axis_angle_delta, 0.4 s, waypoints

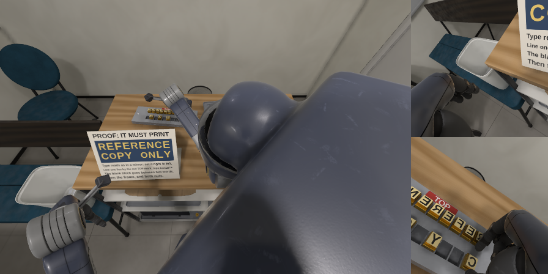R 431 -497 47, 0 5 -100, 36 -93 -5, 15, tips 15 27 124, 15 70 126, 6 44 67, -10 41 60, -22 40 54. L 429 3 97, 0 0 -100, -100 0 0, 96, tips 15 12 123, 21 -106 124, 4 -106 125, -13 -107 122, -28 -104 102. Base. Head -62 54. Camera 67 -66 639, 27 -52 -81, -88 -47 0

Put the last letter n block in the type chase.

right position: -0.9 -0.9 2.5; rotation: 0.00 0.01 1.00 6.6; gripper: 1.4; thumb: 0.0 -0.1 0.0; index: 0.0 -0.2 -0.1; middle: 0.0 0.0 0.5; ring: 0.0 0.0 0.4; little: 0.1 -0.1 0.5
left position: 0.0 0.0 0.0; rotation: -0.73 -0.68 -0.03 0.1
base: 0.0 0.0 0.0
head: 0.1 0.0
